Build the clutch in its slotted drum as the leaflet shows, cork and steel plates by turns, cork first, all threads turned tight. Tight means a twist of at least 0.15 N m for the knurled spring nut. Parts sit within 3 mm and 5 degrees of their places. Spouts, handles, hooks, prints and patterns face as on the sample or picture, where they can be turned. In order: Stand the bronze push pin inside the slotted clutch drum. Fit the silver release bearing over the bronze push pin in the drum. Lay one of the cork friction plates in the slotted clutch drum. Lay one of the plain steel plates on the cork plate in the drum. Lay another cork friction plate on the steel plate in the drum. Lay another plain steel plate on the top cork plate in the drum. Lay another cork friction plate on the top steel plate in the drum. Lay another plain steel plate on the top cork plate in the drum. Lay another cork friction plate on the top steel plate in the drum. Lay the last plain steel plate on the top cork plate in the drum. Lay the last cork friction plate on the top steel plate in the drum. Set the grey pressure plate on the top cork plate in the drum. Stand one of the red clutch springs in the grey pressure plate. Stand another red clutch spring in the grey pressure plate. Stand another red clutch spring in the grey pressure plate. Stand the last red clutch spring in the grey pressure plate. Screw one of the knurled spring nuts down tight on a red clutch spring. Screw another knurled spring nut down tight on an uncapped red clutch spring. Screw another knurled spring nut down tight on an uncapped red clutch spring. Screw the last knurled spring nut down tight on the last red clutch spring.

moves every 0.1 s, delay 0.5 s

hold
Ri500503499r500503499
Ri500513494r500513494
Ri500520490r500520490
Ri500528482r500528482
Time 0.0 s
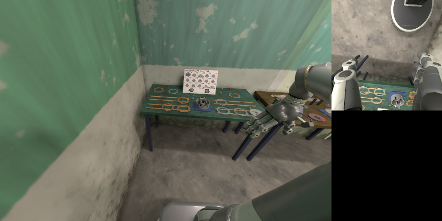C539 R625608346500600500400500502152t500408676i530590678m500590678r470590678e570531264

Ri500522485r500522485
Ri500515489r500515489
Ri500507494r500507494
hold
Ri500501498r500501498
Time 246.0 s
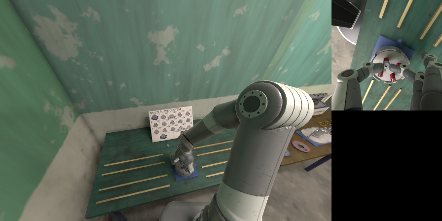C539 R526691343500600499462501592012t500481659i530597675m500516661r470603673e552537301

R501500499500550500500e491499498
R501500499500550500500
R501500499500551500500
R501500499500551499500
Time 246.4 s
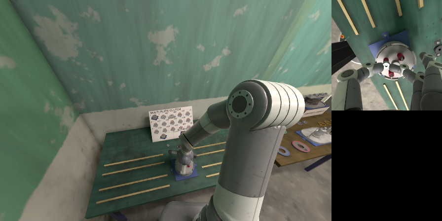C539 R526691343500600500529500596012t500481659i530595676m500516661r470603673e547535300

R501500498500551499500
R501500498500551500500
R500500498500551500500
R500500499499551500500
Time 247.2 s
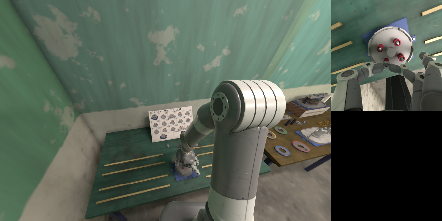C539 R527691343500600500596500473012t500480659i530595676m500515661r470603673e536534298

hold
hold
R501500500500511500500
R501500500500521500500
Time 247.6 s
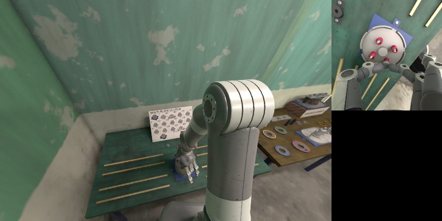C539 R527691342500600500557500418012t500480659i530595676m500516661r470603673e532534297

R500501499499522500500
R500501499499519500500e489501500
R500501499500512500500
hold
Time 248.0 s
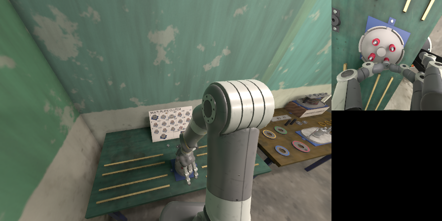C539 R526691342500600500549500413012t500480659i530595676m500516661r470603673e531534297

hold
Rt500516490m500475483r500504498
Rt500506497m500491495r500501499
Rt500499500m500501500r500499500
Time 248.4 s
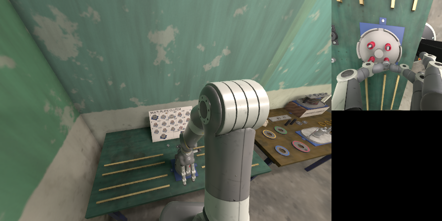C539 R526691342500600500523500403012t500480659i530595676m500516661r470603673e528534297

Rt500498500m500502500r500499501
Rt500496500m500504500
Rt500495500m500505500
Rt500489501i500514493m500510500r500510493
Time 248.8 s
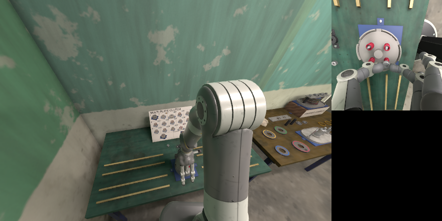C539 R526691342500600500519500402012t500480659i530595676m500516661r470603673e528534297

Rt500493499i500520489m500508499r500511492
Rt500496499i500522486r500516488
Ri500516489r500512491
Rt500501499i500511491r500510492
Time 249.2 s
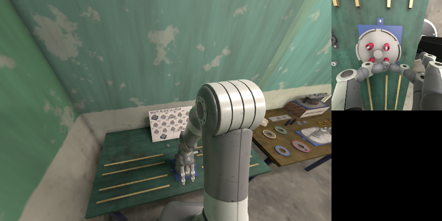C539 R526691342500600500519500402015t500478659i530595676m500517661r470604673e528534297

Ri500507494
R501498501r500503497
R502490503i500505496
R505483507501498500500i500505496e498494486
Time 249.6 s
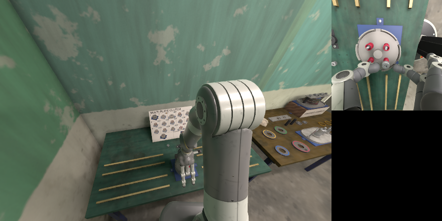C539 R526691342500600500519500402032t500470659i530612667m500526660r470614666e527534297

R514483520503492499500r500503497e501497493
R522489534504487499500i500503497r500504496
R528495543504486498500
R530499545505485498500
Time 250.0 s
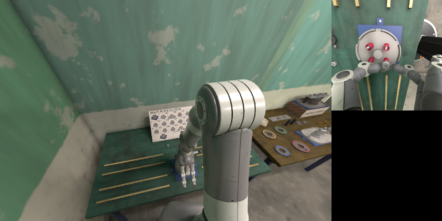C539 R527691342500600500519500402032t500471658i530620661m500527660r470623658e528534297

R529500545505484498500
R530500545506484497500
R530500545506484497500r500505496
R530500544506484497500
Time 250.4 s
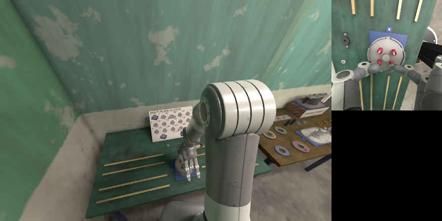C539 R532685351500600504529504404032t500471658i530624658m500527660r470622660e529533295

R530500544506484497500r500503497
R530500545506485496500
R529500545505485496500
R529500545505484495500
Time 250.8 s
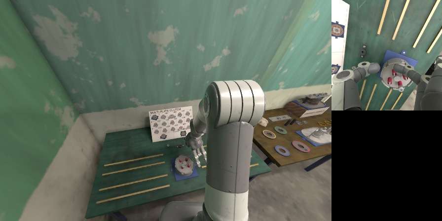C539 R545684371502599511551508415032t500471658i530625657m500527660r470622660e534537304

R530500545506484495500e524517517
R530500545506485495500e526518516
R530500544506485495500
R529500545505485495500
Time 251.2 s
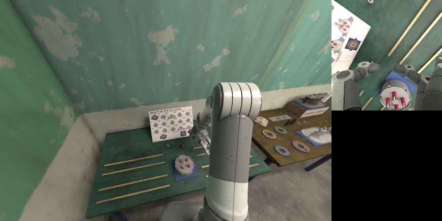C539 R558684391503598519571511430032t500471658i530625657m500527660r470625656e542543314

R528500545505485494500
R528501545506485493500
R526504546506486494500
R523508548505486494500
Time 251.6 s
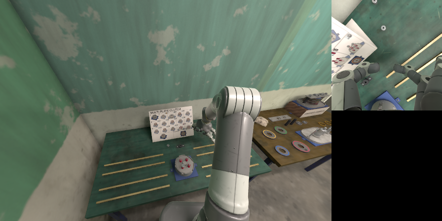C539 R571684411504596527586510450032t500471658i530625657m500527660r470625656e552551322

R515514549505486493500
R508520548505487493500
R499525544505489494500
R492528538504492495500
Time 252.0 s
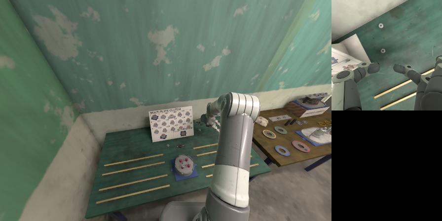C539 R584684431506594534596504473032t500471658i530625657m500527660r470625656e561561330

R488526529503495496500
R487521521502497498500
R490514513502498499500
R492509507
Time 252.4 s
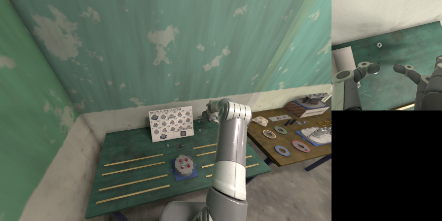C539 R592690452506591541600496494032t500471658i530625657m500527660r470625656e567579340

R495504503
hold
hold
R500500500
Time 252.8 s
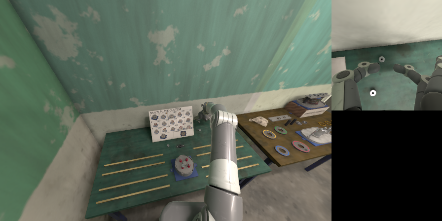C539 R588702466507589545600491503032t500471658i530625657m500527660r470625656e564598348

R500500500
hold
hold
R500508502
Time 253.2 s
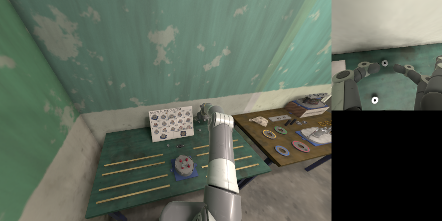C539 R586703468507589546599490504032t500471658i530625657m500527660r470625656e563599349

R500517505500499501500
R499522504
R500519502
R500512501
R500508500
hold
